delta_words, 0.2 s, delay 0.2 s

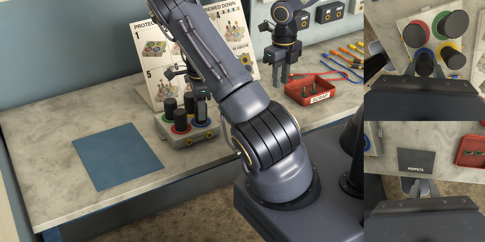R 253 705 1191, 0 100 0, 79 0 61, 24. L 14 782 1163, -1 100 0, -13 0 99, 38. Base. Camera 860, -3 57 82, 100 5 0

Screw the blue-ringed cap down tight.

R right 0 L down 2 tipnear 1 cw 53 close 9
